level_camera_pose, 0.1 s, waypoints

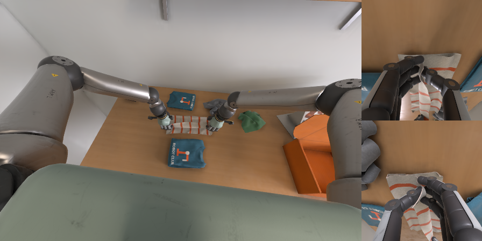R 199 699 400, -11 98 17, -12 16 -98, 0, tips 0 -4 143, 23 1 145, 0 11 148, -23 1 145. L -82 699 412, 15 98 14, 12 -16 98, 0, tips 0 5 143, 23 -5 145, 0 -11 147, -23 -5 145. Base. Head 7 57. Camera 1567, 0 84 54, 100 0 0
R550675350489598517488516402000t500500500i500500500m500500500r500500500 L479675353515598514512484598000t500500500i500500500m500500500r500500500 B500500500 E500500

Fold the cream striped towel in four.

R550667355489598518488517402000t500505498m500491496 L480667358514598515512483598000t500497499m500506498 B500499500
